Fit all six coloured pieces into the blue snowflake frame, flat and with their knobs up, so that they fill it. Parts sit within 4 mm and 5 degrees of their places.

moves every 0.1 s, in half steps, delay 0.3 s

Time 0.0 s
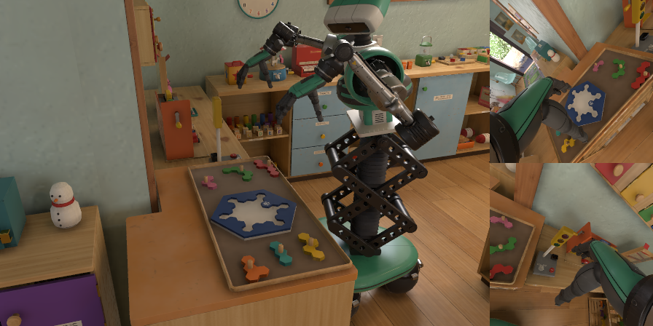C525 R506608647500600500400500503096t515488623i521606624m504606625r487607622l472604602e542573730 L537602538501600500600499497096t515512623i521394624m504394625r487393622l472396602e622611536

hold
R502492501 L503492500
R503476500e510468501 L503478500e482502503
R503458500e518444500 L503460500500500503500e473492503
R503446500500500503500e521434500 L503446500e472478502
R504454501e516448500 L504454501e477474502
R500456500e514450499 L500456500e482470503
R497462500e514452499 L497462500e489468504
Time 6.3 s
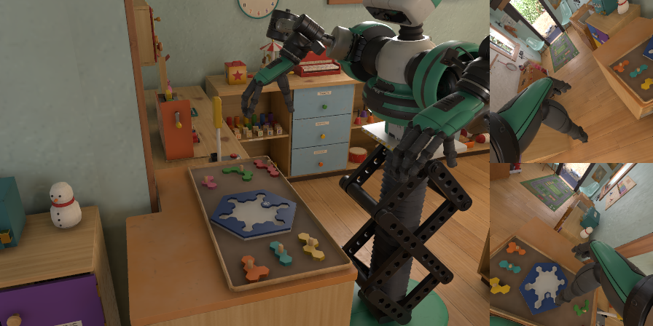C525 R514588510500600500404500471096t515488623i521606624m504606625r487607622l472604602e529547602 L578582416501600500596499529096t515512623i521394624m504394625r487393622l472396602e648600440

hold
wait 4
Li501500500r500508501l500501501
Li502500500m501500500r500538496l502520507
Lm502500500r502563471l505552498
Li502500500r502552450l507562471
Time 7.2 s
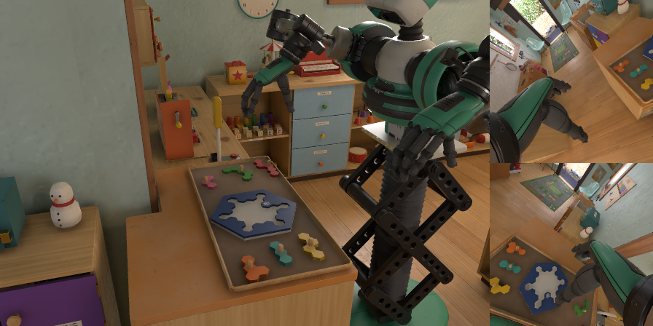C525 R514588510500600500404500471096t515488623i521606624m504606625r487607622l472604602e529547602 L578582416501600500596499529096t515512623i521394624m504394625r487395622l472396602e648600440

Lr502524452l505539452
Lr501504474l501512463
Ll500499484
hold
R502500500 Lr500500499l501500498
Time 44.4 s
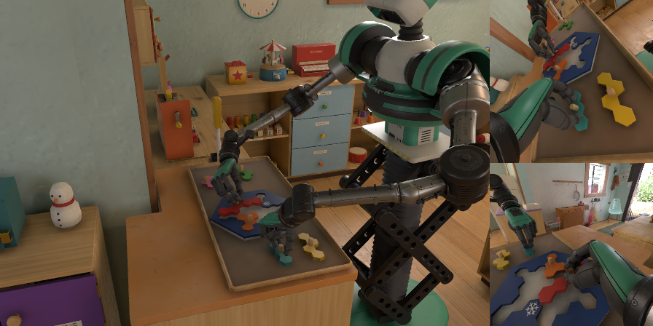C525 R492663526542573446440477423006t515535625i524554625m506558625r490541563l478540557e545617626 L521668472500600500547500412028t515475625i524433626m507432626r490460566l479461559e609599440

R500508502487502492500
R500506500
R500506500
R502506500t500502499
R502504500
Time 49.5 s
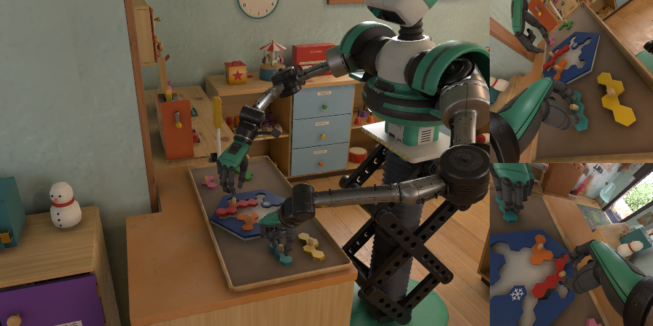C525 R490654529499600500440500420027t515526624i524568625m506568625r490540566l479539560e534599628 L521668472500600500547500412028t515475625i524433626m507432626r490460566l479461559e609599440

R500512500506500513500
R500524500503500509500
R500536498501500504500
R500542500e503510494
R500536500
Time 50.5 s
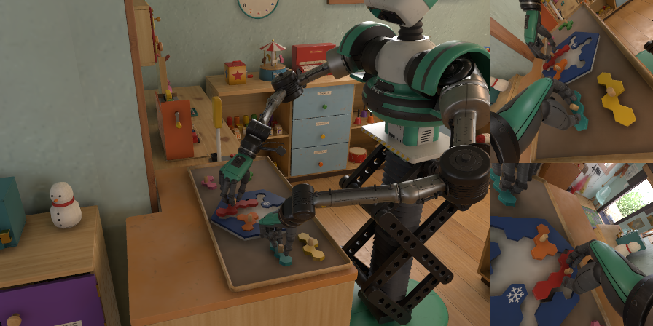C525 R490664529488599504440496420027t515526624i524568625m506568625r490540566l479539560e535603626 L521668472500600500547500412028t515475625i524433626m507432626r490460566l479461559e609599440

Rt500504500i500495500m500495500
hold
Rt500504500i500495500m500495500
Rt500503500i500495500m500495500
Rt500503500i500495500m500495500
Rt500503500i500495500m500495500
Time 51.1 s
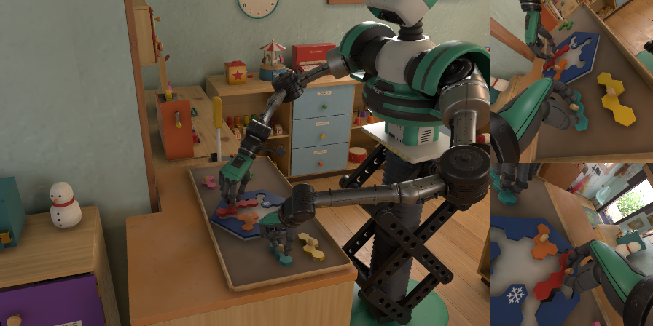C525 R490665529488599504441496420019t515529624i524563625m506563625r490540566l479539560e535603626 L521668472500600500547500412028t515475625i524433626m507432626r490460566l479461559e609599440

Rt500504500i500495500m500495500
Rt500504500i500495500m500495500
Rt500499500i500494500m500500499
Rt500503499i500499499m500498498
Rt500505499i499500499m500497499r500500498l500500498
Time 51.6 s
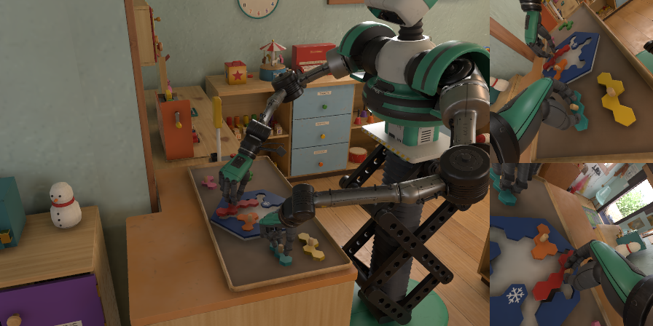C525 R490665529488599504440496420008t515533624i524556626m506557626r490540566l479539560e535603626 L521668472500600500547500412028t515475625i524433626m507432626r490460566l479461559e609599440

Ri499500499m500496499r500500497
R502488500l501500497
R502476500r500500497
R500454500l500501498
R500440500r500501498
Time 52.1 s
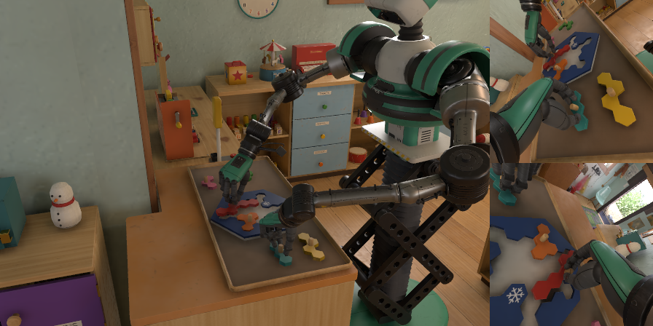C525 R490664529488599504440496420006t515534625i523553625m506556626r490540564l479539558e535603626 L521668472500600500547500412028t515475625i524433626m507432626r490460566l479461559e609599440

R500446500
R502466500
R500482500
hold
hold
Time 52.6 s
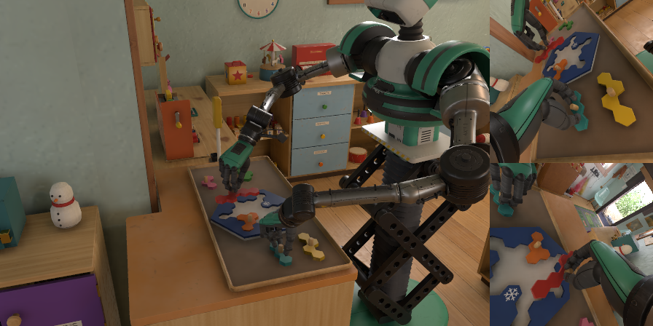C525 R490652529488599504440496420006t515534625i523553625m506556626r490541561l478540555e534599628 L521668472500600500547500412028t515475625i524433626m507432626r490460566l479461559e609599440

hold
R502500498498500498500t499504499
R503500496497500495500t499503499i501500500m500497499
R503498492494502491500
R506500491492504488500r500500501
R506508491492504488500t500503499l501500501
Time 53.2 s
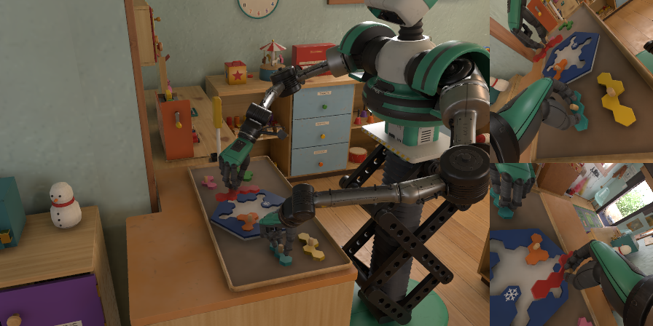C525 R490652528490599503440496420006t515534625i523553625m506557626r490541561l478540555e534599628 L521668472500600500547500412028t515475625i524433626m507432626r490460566l479461559e609599440

R505518493494502491500i499500500
R503534496495500495500r500500501
R500544500
R500540500
R500526500t499503499e501504496
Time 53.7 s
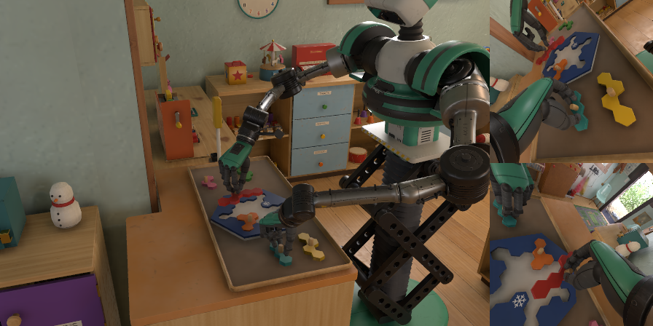C525 R492656526498600498438497421006t516534624i523553625m506556626r490541562l479540556e535601627 L521668472500600500547500412028t515475625i524433626m507432626r490460566l479461559e609599440

R502514500
hold
hold
hold
R500502502496500499500
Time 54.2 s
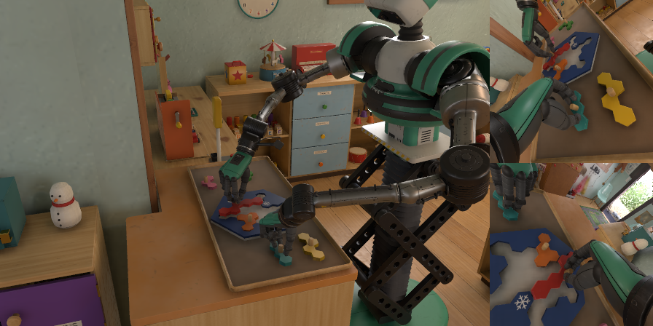C525 R492662526498600497438497421006t515534624i523553625m506556626r490541563l479540556e535603626 L521668472500600500547500412028t515475625i524433626m507432626r490460566l479461559e609599440

R500506502492500499500
R500506502
R500504502
R500504500
R500506500
R500506498
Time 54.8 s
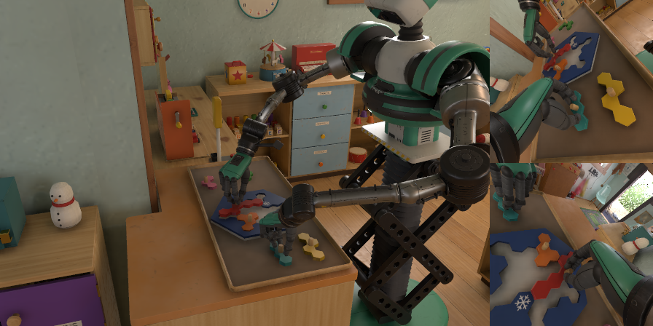C525 R492663526499600494438495421006t515534624i523553625m506556626r490541563l479540556e536603627 L521668472500600500547500412028t515475625i524433626m507432626r490460566l479461559e609599440

R502504500
R502502498
R500500498
R498500500
R498500502
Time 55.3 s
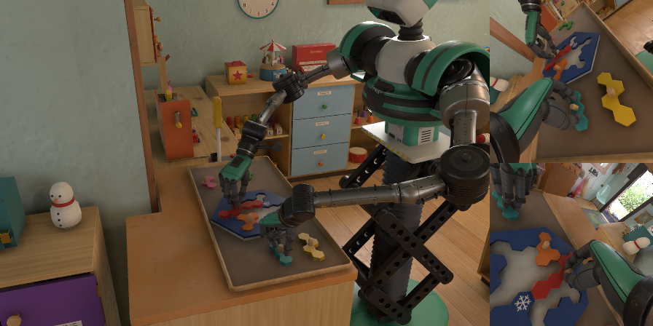C525 R492665526499600494438495421006t515534624i523553625m506556626r490541563l479540556e536604627 L521668472500600500547500412028t515475625i524433626m507432626r490460566l479461559e609599440

R499500504
R501502504
R502506500
R500510498
hold
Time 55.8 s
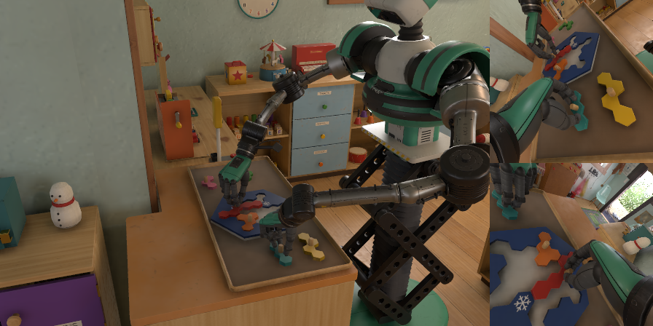C525 R492665526499600494438495421006t515534624i523553625m506556626r490541563l479540556e536604627 L521668472500600500547500412028t515475625i524433626m507432626r490460566l479461559e609599440

R500502500
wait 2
Rt500501500m500499500 Lt500493500i500507500m499506500
Rt500499500m500499500
Ri500501500m500501500 Lt500493499i500508499m500506499
Rt500498500i500502500m500502500 Lt500494499i500508499m500506499
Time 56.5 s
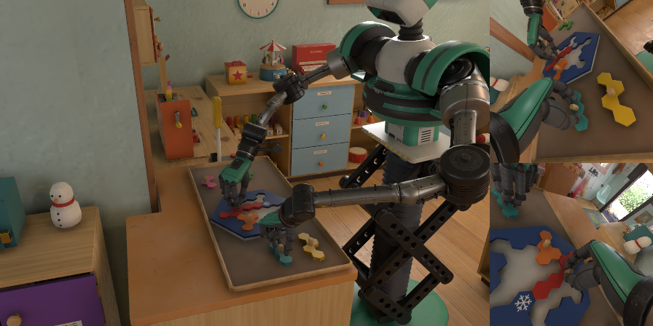C525 R492666526499600494438494421006t515533624i523553625m506556626r490541563l479540556e537605627 L521668472500600500547500412025t515473625i524434626m507434626r490460566l479461559e609599440

Rt500498500i500503500m500503500 Lt500495500m500505500
Rt500497500i500504500m500503500 Li500505500m500504500
Rt500492500i500511500m500510499r500500501l500500501 Lt500501500i499502500m501500500
Rt500494500i500511500r500500502l500500502 Lt500496498i499502499m500501499r500500499l500500499
Rt500497500 Li499501499r500500497l500500498
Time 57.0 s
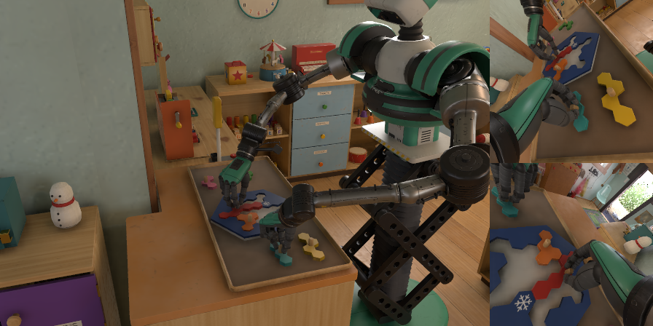C525 R492667526499600494438495421013t515530624i523556625m507560626r490541563l479540556e537605627 L521668472500600500547500412007t515465625i524445626m506442626r490460566l479461559e609599440

Rm500502500r500500502 Lt500494498i500502499m499503499l500500497
Rt500501500l500499501 Lr500500497
Rr500499501 Lt501496499l500499498
R500496500 L500494500r499499498
R500488500 L500482500
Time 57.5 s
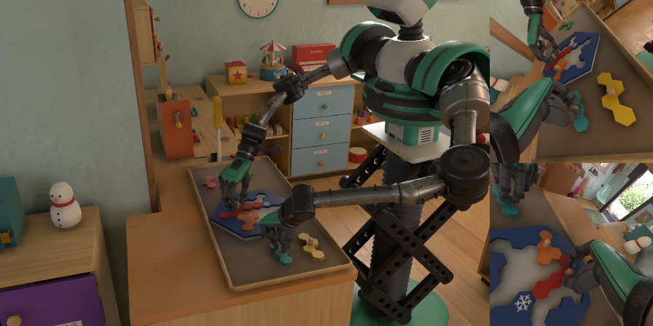C525 R492667526499600494438494421027t515525624i523567625m507568625r490541565l479540559e537605627 L521668472500600500547500412006t515464624i524445625m506442625r491460563l479461557e609599440

R502474500 L500464500
R502462500 L502446500
R502460500 L502444500
R500470500 L500456500
R500482500 L500474500
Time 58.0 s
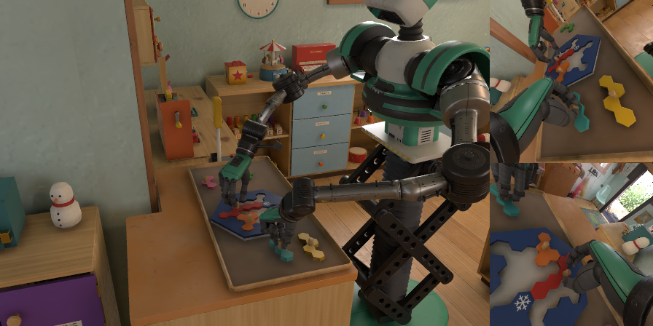C525 R492663526499600494438494421027t515526624i523567625m507568625r490540566l478539559e536604627 L521663472500600500547500412005t516464624i524446625m506443625r490459561l478460555e610597439

hold
hold
hold
R502498513500492500500 L500500510500492500500t499497500
R503498529500482502500 L500500524500482500500
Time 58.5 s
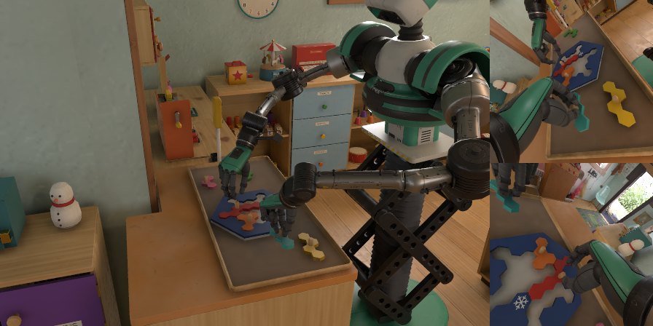C525 R492658526499600494438494421027t515526624i523567625m507568625r490540566l478539559e535602628 L521655472500600500547500412005t516464624i524446625m506443625r490459561l478460555e611594438

R504500560502466502500 L502498547500466500500i499501500
R505502586504450503500e509460565 L503498565500452500500t500497499r500500501l501501501
R504500606504438503500e514454570 L502500580500442500500
R504500614504432503500 L500500589500436500500e499520508
R505500621504428503500 L501498596502430500500e492554525
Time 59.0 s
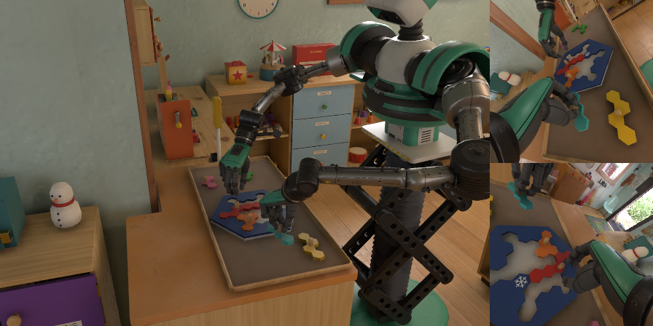C525 R492658538499600495459495409027t515526624i523567625m507568625r490540566l478539559e537597638 L521655481500600499566499425006t515465625i524445625m506443625r490459561l479460556e613594437

R506502625504424501500 L501498596502426500500r500500501e480574543
R506500629504422501500 L497498597500424502500
R508500629504422501500 L495498597500424502500l500500501
R509502619504426499500 L498500593500426502500m500502500
R508504605504436499500 L499500585500430500500
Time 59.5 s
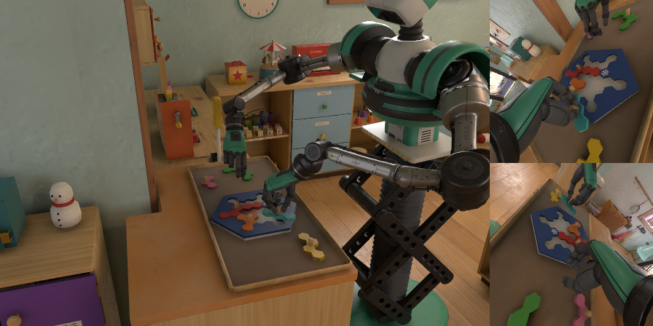C525 R493658570498600498523498403027t515526624i523567625m507568625r490540566l478539559e542592651 L520655505500600500598500478006t515465624i524445625m506443625r490459563l479461556e609607445

R504510578502452498500 L498504569498444500500
R501516551502468498500 L501510549498462500500
R502514525504484499500 L501520527498478500500e481514537
L500530510
L500528500
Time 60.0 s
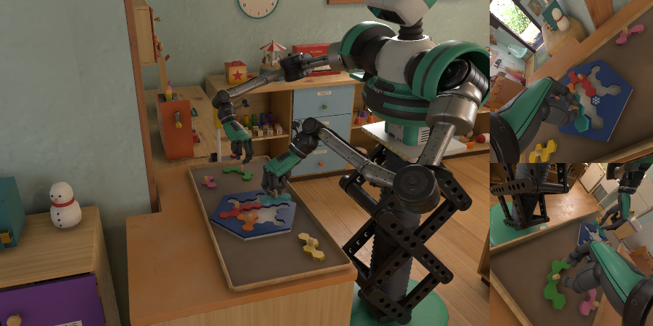C525 R494660593499600498565499424027t515526624i523567625m507568625r490540566l478539559e543591653 L519655524498600499596502530006t515465624i524445625m506442626r490459563l479461557e597620463

L502520500
L500510500
hold
hold
hold
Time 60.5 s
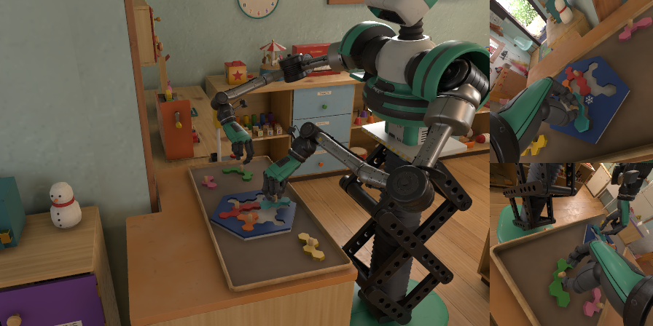C525 R495661595500600500568500427027t515526624i523567625m507568625r490540566l478539559e543591652 L519662527499600498593502536006t515465624i524445625m506442626r490459563l479461557e596623469

R500504502 L502500502500498502500
R499508506 L499500504497498504500
R499516506 L499502506495498503500
R499522506 L499504506
R499526504 L501506504
R500526502e497500495 L500506500
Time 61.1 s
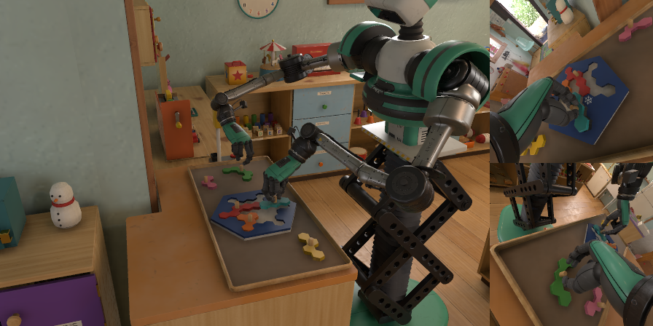C525 R494663596500600500568500427027t515526624i523567625m507568625r490540566l478539559e543592651 L519662527497600497593504537006t515465624i524445625m506442626r490459563l479461557e595623470

R500520500e497500495 L500506498
R500510500 L500506498
R500504500 L502504500
L502504500
hold
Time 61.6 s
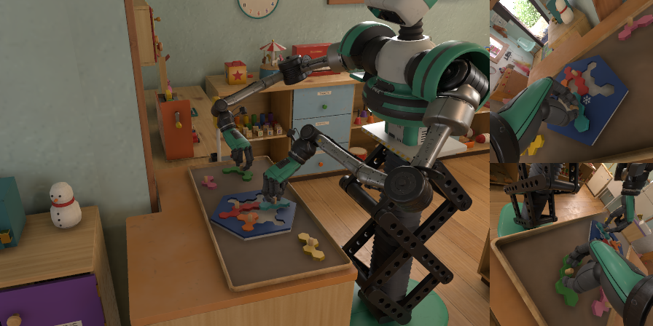C525 R494668596500600500568500427027t515526624i523567625m507568625r490540566l478539559e542593650 L519664528497600496593504537006t515465624i524445625m506442626r490459563l479461557e596624470

R502500500 L498502498
L498500500
L498500502
L499500504
L502502502
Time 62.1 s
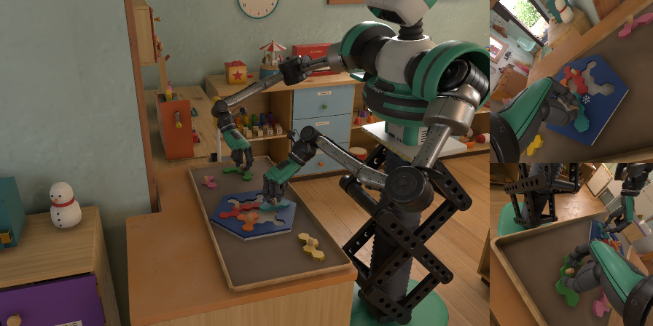C525 R494669596500600500568500427027t515526624i523567625m507568625r490540566l478539559e542593650 L519665527497600496593504537006t515465624i524445625m506442626r490459563l479461557e596624470

L502506500
L500508498
L500506498
hold
hold
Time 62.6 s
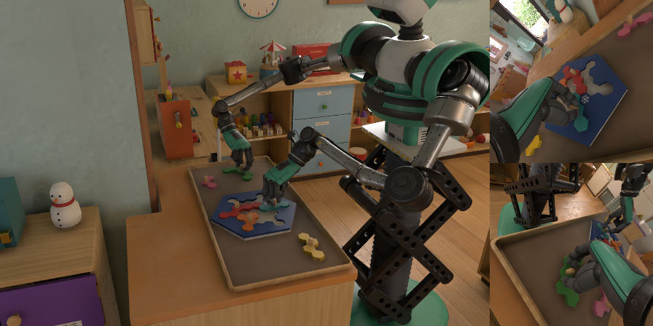C525 R494669596500600500568500427027t515526624i523567625m507568625r490540566l478539559e542593650 L519666528497600496593504537006t515465624i524445625m506443626r490459563l479461557e596624470

Rt500503500i501499500m500497500 L500500498t500498500i500501500
Rt500505500i501497500m500495500 Lt500499500i500501500m500501500
Rt500505500i500497500m500495500 Lt500501500i500499500m500499500
Rt500505500i500496500m500495500 Lt500501500i500498500m500498500
Rt500504500i500496500m500495500 Lt500502500i500497500m500497500
Rt500504500i500496500m500495500 Lt500503500i500497500m500497500
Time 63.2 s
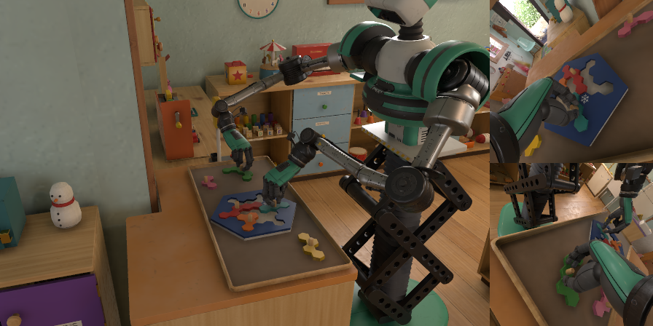C525 R494669596500600500568500427023t515528624i524566625m507566625r490540566l478539559e542593650 L519666528497600496593504537006t515465625i524445626m506443626r490459563l479461557e596624470

Rt500504500i500496500m500495500 Lt500506500i500493500m500495500
Rt500505500i500496501m500494500 Lt500508500i500490500m500492500r500500502l500500501
Rt500500499i500496501m500500499 Lt500505500l500500502
Rt500500499i500495500 Lr500500502
Ri500493499
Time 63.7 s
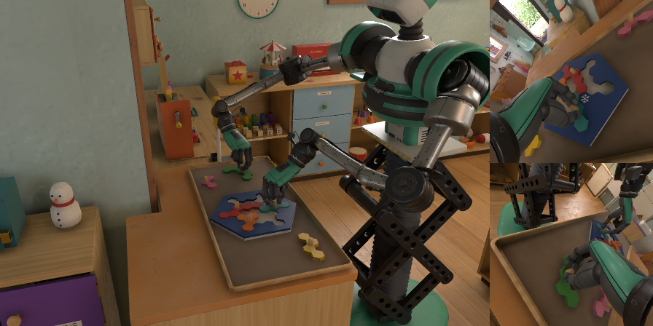C525 R494669596500600500568500427009t515535625i524560625m507559626r490540566l478539559e542593650 L519666527497600496593504537017t515470625i524439626m506437626r490459563l479461557e596624470

Rt500504499i499498499m500497499
Rt500505499i499499499m499496499r500500498l501500498
Rr500500497
R500498500r500500497l501500497
R500488500m500496499r500501498l500501498 L500492500
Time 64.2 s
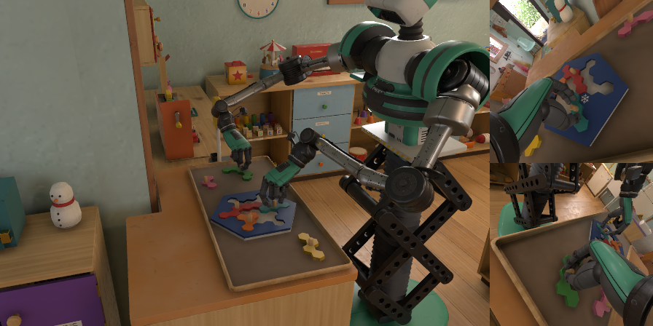C525 R494669596500600500568500427006t515535624i523553625m507559625r490540566l478539559e542593650 L519666527497600496593504537027t515474625i524433626m506432626r490459565l478461559e596624470

R500474500r500501498 L502482500
R500454500l500501499 L502468500
R502442500 L500460500
R500448500 L500464500498500500500
R502464500 L502476500
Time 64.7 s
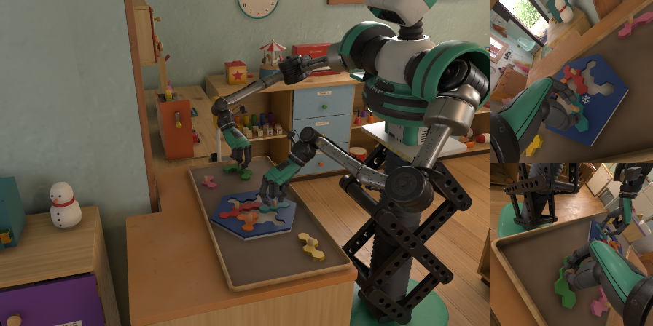C525 R494666596500600500568500427005t516536624i523553625m506558626r490541562l479540556e542593651 L519664527497600496593504537027t515474625i524433626m506432626r490459565l478461559e596624470

R500482500 L500488500
hold
hold
hold
R501498492500506500500t498503499m500497499 L506500489500506500500e506492479
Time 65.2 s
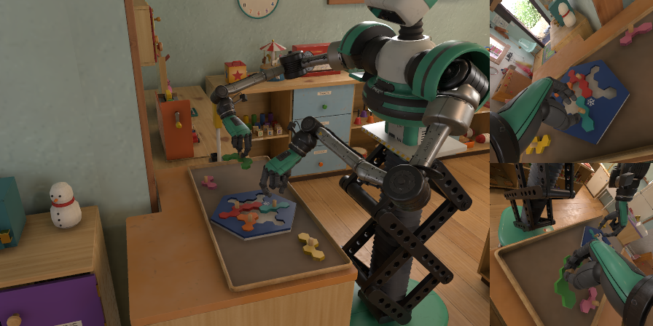C525 R494656596500600500568501427005t516536624i523553625m506558626r490541561l479540555e543589654 L519657528497600496593505537027t515474625i524433626m506432626r490459565l478461559e594623470

R503498482500518500500 L513500472500516500500
R504498464500536500500t498502500 L524500447500532498500
R505498448500552500500i500501501r500500501l500500501 L536502425501546496500
R508498434502566500500e517492521 L545502404501558496500
R509498426502574502500t500503499i500501500e515488521 L551502393503566496500
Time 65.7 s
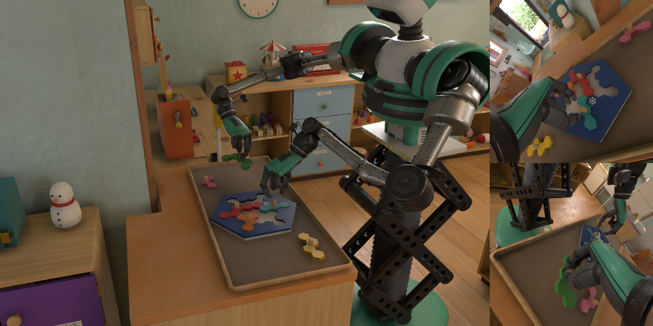C525 R495656594500600501561501421005t515536624i523553625m506559626r490541561l479540555e544589655 L521657524497600496596504529027t515474625i524433626m506432626r490459565l478461559e599620462

R510498423500578502500 L554502390503570496500
R512500423500578502500 L552500389503570496500
R509500426501574504500t500502499r500500501l501499501 L544500402505560497500
R509500428499570504500 L533500416504550499500
R511502427499572504500e494538477 L523508437502536500500
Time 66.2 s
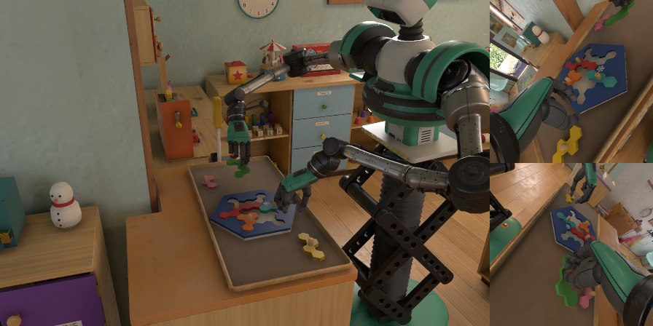C525 R497656575500600503503503400006t515535624i523554625m506558626r490541562l478540556e547588659 L534658498499600497596500473027t515474625i524432626m506432626r490459565l478461559e624596436

R511500425501576504500e491562458 L516514456502524500500
R510500422501578506500m500498499e485568438 L510516475502514498500
R506498420501580508500
R506498422501578508500 L500502498
R507498428501572506500
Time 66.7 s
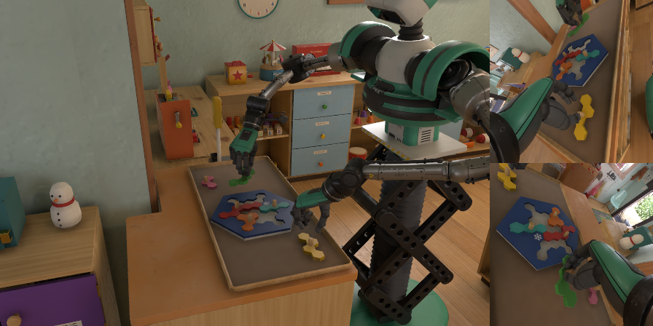C525 R499656558499600505446504416007t515535624i523554625m506558626r490541563l479539557e545594653 L541659481499600499581500442027t515474625i524432626m506432626r490459565l478461559e633586432

R506504442501558506500
R505510458501542504500
R504520478501524504500
R501528492502510502500
R500528498
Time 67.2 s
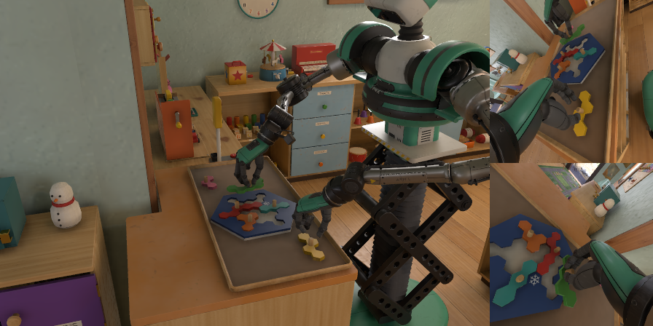C525 R501656538497600506405499469007t515535624i523554625m506558626r490541563l479539557e540610627 L542661480500600500580500440027t515474625i524432626m506432626r490459565l478461559e633586432

R500520500
R500510500
hold
hold
R498500498504506501500 L500504500
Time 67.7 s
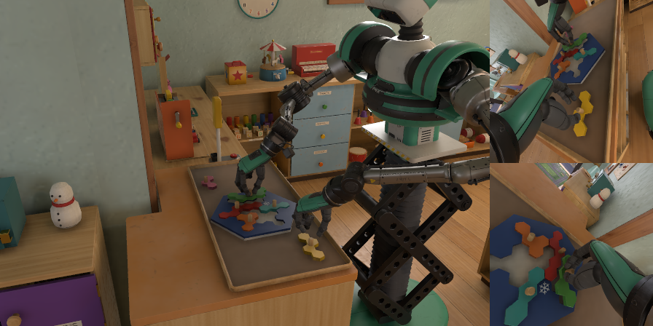C525 R502662536497600507403498476007t515535624i523554625m506558626r490541563l479539557e542613624 L541660480500600500580500440027t515474625i524432626m506432626r490459565l478461559e633586432

R497500495510512502500e491498470 L500508498
R497502493511512504500 L502516498
R497504493509508504500 L503520496
R501506496 L500524498
R500504500502502500500 L500522500
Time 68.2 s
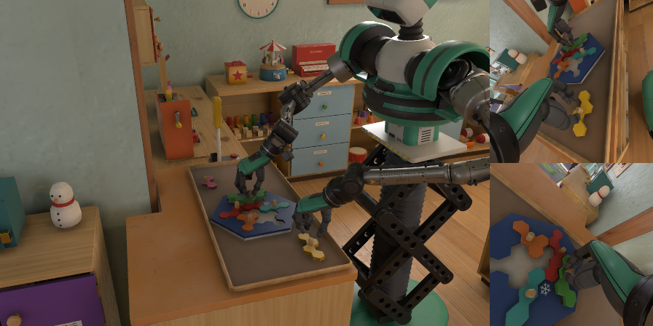C525 R501662536496599511402498481007t515535624i523554625m506558626r490541563l479539557e541613620 L542662480500600500580500440027t515474625i524432626m506432626r490459565l478461559e633586433

R500504502 L500518500
R500504500 L500510500
R502506500 L500504500
R502504498
hold
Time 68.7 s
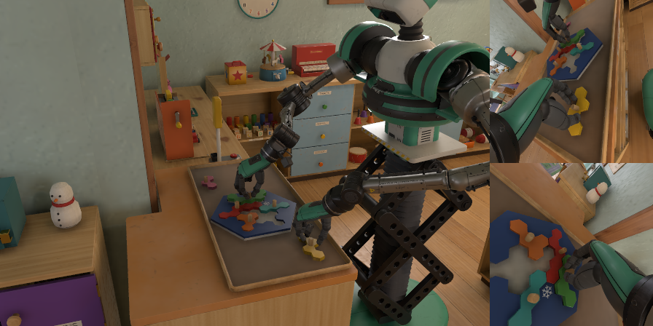C525 R501664535495599515401498484007t515535624i523554625m506558626r490541563l479539557e541613617 L542667479500600500580500440027t515474625i524432626m506432626r490459565l478461559e632588433

R498502498
R498502500
R498502502
R499500504
R501502504
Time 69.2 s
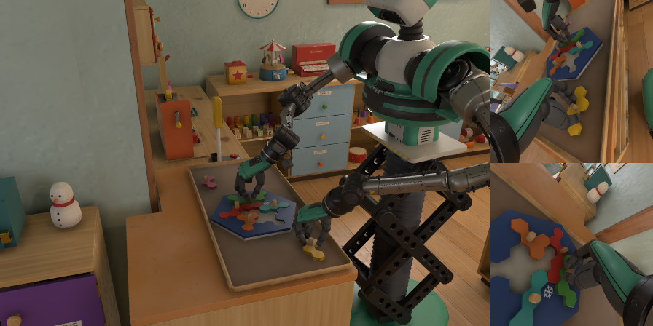C525 R501665535495599515401497484007t515535624i523554625m506558626r490541563l479539557e541614617 L542668479500600500580500440027t515474625i524432626m506432626r490459565l478461559e632589433

R502506500
R502508498
R500506498
hold
hold
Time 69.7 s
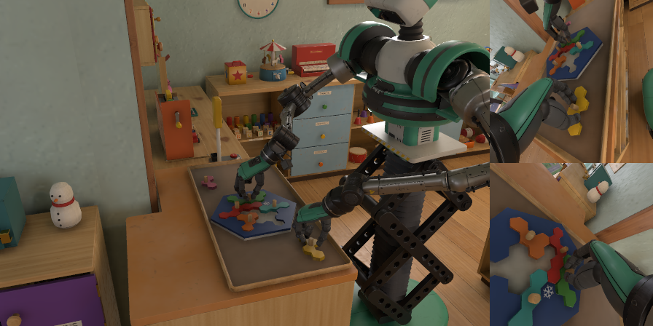C525 R501666535495599515401498484007t515535624i523554625m506558626r490541563l479539557e541614617 L542668479500600500580500440027t515474625i524432626m506432626r490459565l478461559e632589433

Rt500502500 Lt500495500i500504500m500504500
Rt500501500m500499500 Lt500493500i500506500m500507500
Rt500499500m500501500 Lt500493500i500506500m500507500
Rt500499500i500502500m500502500 Lt500494500i500506500m500507499
Rt500498500i500503500m500502500 Lt500495500i500506500m501507499
Rt500497500i500504500m500503500 Lt500495500i500506500m501506500
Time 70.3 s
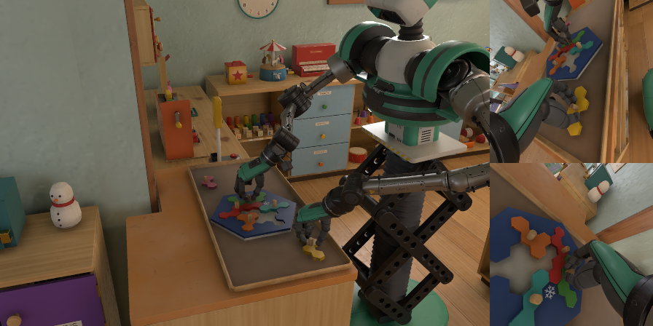C525 R501666535495599515401498484007t515534625i523554625m506558626r490541563l479539557e541614617 L542668479500600500580500440017t515469625i524437626m506437626r490459565l478461559e632589433

Rt500494500i500508500m500506500 Li500507500m500501500
Rt500493500i500510501m500508500r500500502l500500501 Lt500497499i500502499m500502499
Rt500495500l500500502 Lt500493497i499503498m499503498r500500499l501500499
Rm500503499 Li499501498r500500497l501500498
Ri501502500r500500501 Lt501494498i499502499l501500497
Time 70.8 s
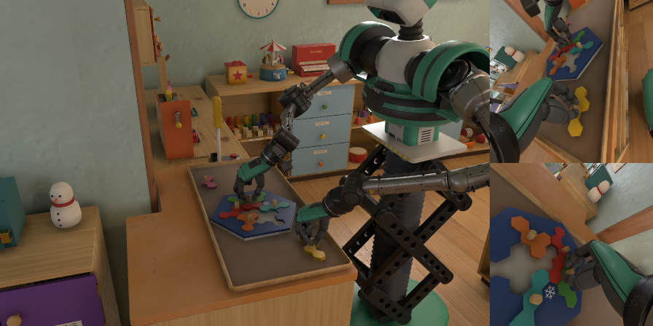C525 R501667535495599515401498484016t515530624i523559625m506563626r490541563l479539557e541614617 L542668479500600500580500440007t515465625i524444627m507443626r490459565l478461559e632588433

Rl500500501 Lt501495499r500500497
L500498500
R500492500 L500488500
R500482500 L500474500i499503499r500499499l500499499
R500468500 L500456500
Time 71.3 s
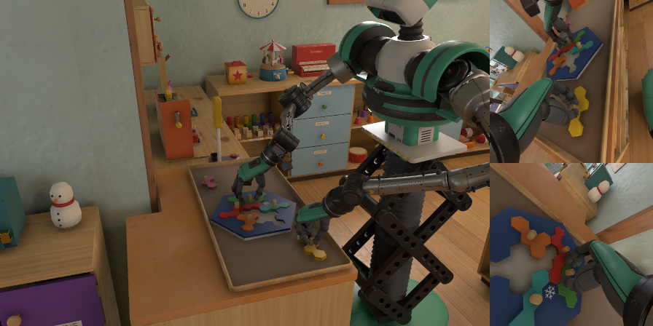C525 R501667535495599515401498484028t515525624i524568626m506568625r490541566l479539559e541614617 L542668479500600500580500440005t515464624i524443626m506443625r490460562l479461556e632589433

R502460500 L502444500
R502464500 L502448500
R500476500 L502464500
R500488500 L500482500
hold
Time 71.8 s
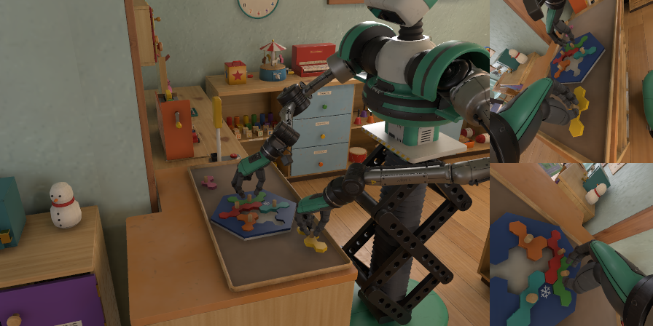C525 R501661535495599514401497484028t515525624i524568626m506568625r490541566l479539560e540613618 L542659479500600500580500440005t515464625i524443626m506443625r490459561l479460555e633585432

hold
Lt499495499
R498498502500498500500 L500500502
R493500507498492498500e495490515 L492500509500494500500t499496499
R483500515498484498500 L482500521498484500500
